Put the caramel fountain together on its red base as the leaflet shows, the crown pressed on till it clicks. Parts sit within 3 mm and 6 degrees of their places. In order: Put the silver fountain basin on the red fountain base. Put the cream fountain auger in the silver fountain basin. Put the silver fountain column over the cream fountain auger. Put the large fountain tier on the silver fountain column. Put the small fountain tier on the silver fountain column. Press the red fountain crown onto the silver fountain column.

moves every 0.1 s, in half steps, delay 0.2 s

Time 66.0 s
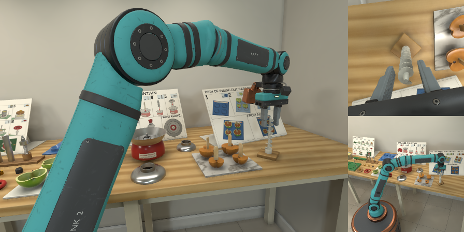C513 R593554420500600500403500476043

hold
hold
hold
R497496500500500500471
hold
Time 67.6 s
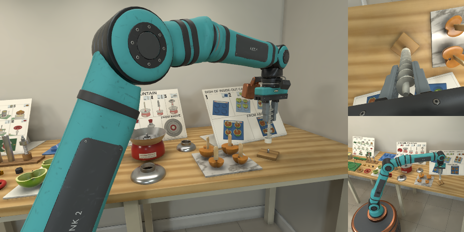C513 R592546420500600500403500476024

R396420517500478500500
R386436517500478500500
R381448518500478500500
R377456519500480500500
R375464520501478502500
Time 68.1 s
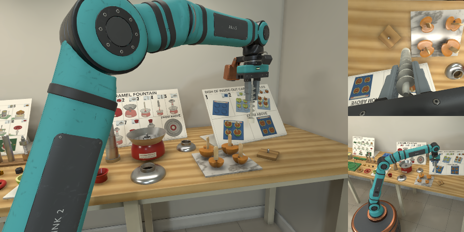C513 R573526423500600500407500464024

R373472520501478502500
R373480520501478502500
R370484520500480500500
R370490520500480500500
R370492520500480503500
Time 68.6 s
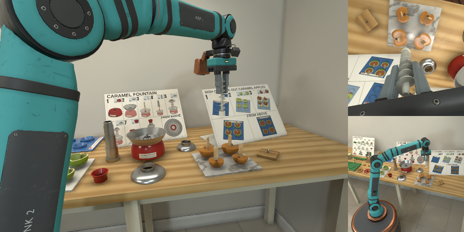C513 R545519427500600500414500448024

R370494520500478503500
R371496521501478502500
R370502520500478500500
R373508520501478502500
R374518519501478502500
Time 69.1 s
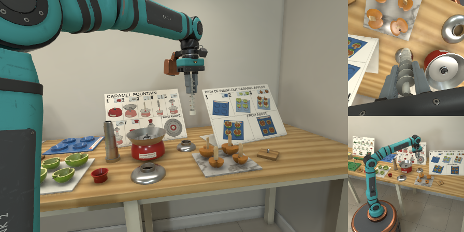C513 R516518432500600500424500435024

R377528519501480502500
R381534518501480502500
R388538517500480503500
R402536515500482503500
R415534512501486502500
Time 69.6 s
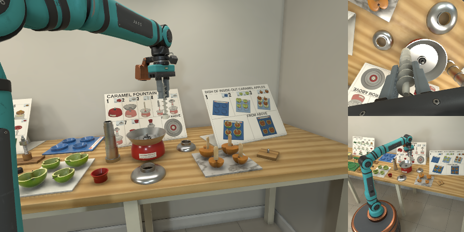C513 R487522436501600500436500423024

R433536510501488502500
R452538507500492500500
R474536503
R487530500500498500500
R496518498
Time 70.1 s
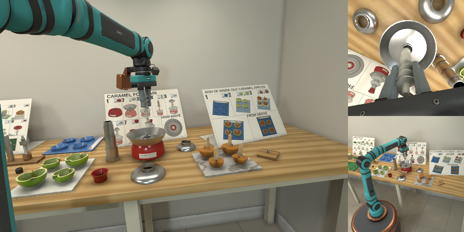C513 R469531439500600500446500416024

hold
hold
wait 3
R503498498
hold
hold
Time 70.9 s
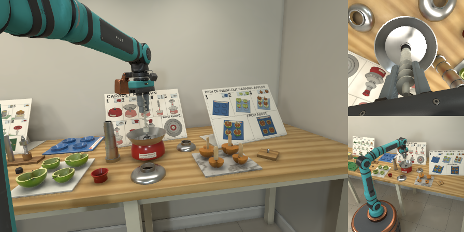C513 R468536439500600500446500416024

hold
R500498497
R500502497
R500506497
R499508498
R499508498
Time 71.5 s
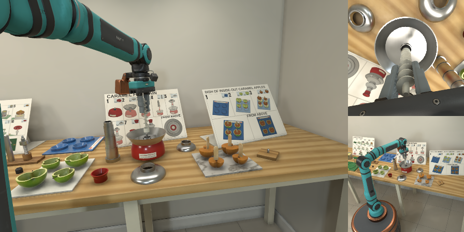C513 R468536439500600500446500416024

R499508498
R500510497
R500510497
R500510497
R500508497
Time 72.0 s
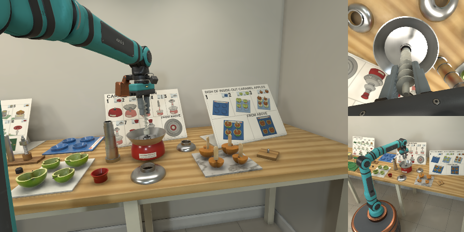C513 R468539439500600499446500416024

R499508498
R499510498
R499510498
hold
hold
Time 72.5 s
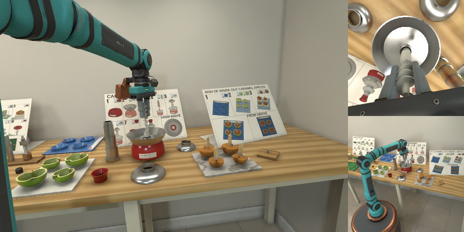C513 R468541439500600500446500416024

R500498497
hold
hold
hold
R499498498500500500516
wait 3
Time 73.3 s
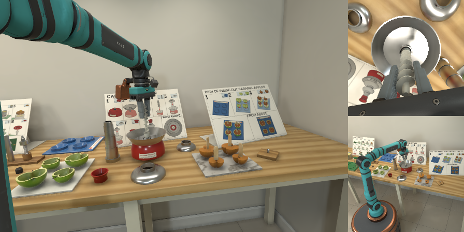C513 R468542439500600500446500416038

R500496497
R500484497
R502470499500500500505
R502446499
R500428497500500500506
R493406495
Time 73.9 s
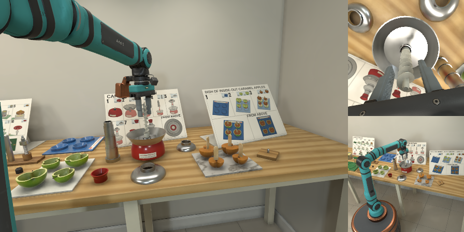C513 R468539439500600500446500416045

R481398492500500500506
R449428484500502500500
R413476475500504500505
R388516469500506500500
R383534468501506502504
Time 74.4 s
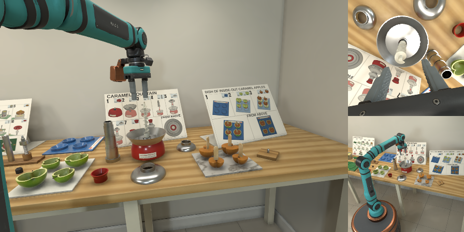C513 R463521437500600500446500416062

R389538471501506502500
R398536471501506502503
R413536475
R428536478501504502500
R452540485
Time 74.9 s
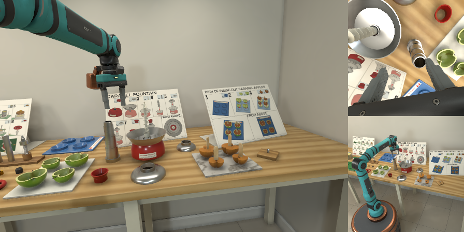C513 R438528431501600500442500419069

R473540491
R488530494
hold
hold
hold
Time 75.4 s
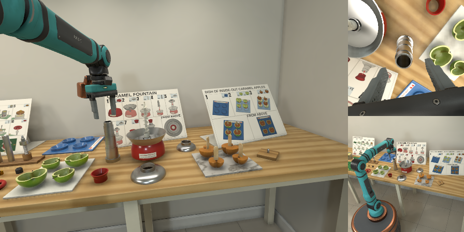C513 R429537429500600500441500419069

R507512499500500500497
R511528501
R511550501500500500496
R504560499500500500493
R502564496
